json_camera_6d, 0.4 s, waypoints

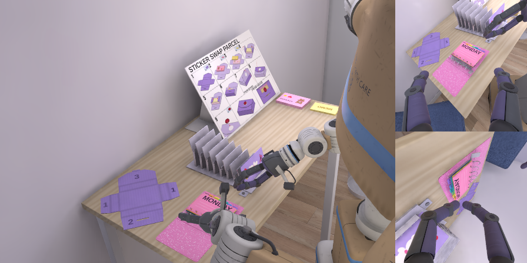R 119 154 1126, -80 53 26, -50 -38 -78, 4, tips 0 -11 146, 0 10 146. L 36 208 964, -12 10 99, 99 5 12, 126, tips 0 75 146, 0 -74 147. Base. Camera 820, -10 -84 -54
{"right": {"position": [0.119, 0.154, 1.126], "rotation": [0.318, 0.755, -0.574, -0.501, -0.380, -0.777], "gripper": 0.004, "thumb": [0.000, -0.011, 0.146], "index": [0.000, 0.010, 0.146]}, "left": {"position": [0.036, 0.208, 0.964], "rotation": [0.040, -0.994, 0.101, 0.991, 0.052, 0.119], "gripper": 0.126, "thumb": [0.000, 0.075, 0.146], "index": [0.000, -0.074, 0.147]}, "base": [0.000, 0.000, 0.000]}

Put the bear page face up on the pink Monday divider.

{"right": {"position": [0.155, 0.091, 1.146], "rotation": [0.613, 0.747, -0.259, -0.181, -0.187, -0.966], "gripper": 0.006, "thumb": [0.000, -0.012, 0.146], "index": [0.000, 0.011, 0.147]}, "left": {"position": [0.036, 0.208, 0.965], "rotation": [0.040, -0.994, 0.103, 0.991, 0.052, 0.119], "gripper": 0.126, "thumb": [0.000, 0.075, 0.146], "index": [0.000, -0.074, 0.147]}, "base": [0.000, 0.000, 0.000]}
